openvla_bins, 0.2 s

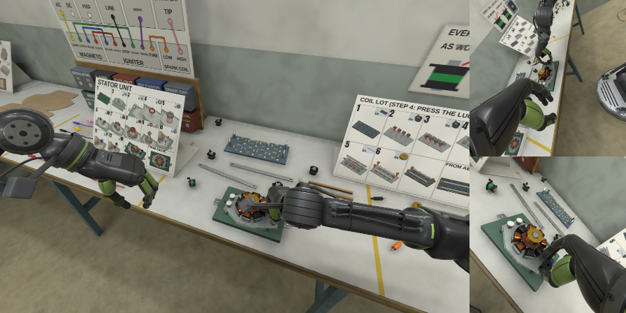R 107 167 590, -2 74 67, 3 -67 74, 23, tips 15 29 124, 23 65 125, 10 70 126, -10 41 62, -22 40 54. L -215 100 455, -1 76 65, -96 16 -21, 24, tips 15 -27 124, 24 -66 125, 6 -66 126, -10 -41 66, -21 -39 60. Base. Head 6 41. Camera 1382, 0 -75 -66

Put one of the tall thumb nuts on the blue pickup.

128 128 127 129 69 75 86 128 127 128 128 129 128 128 129 128 128 128 128 128 128 128 129 128 127 128 128 128 63 128 128 128 128 128 128 128 128 128 128 128 128 128 128 128 128 128 128 128 128
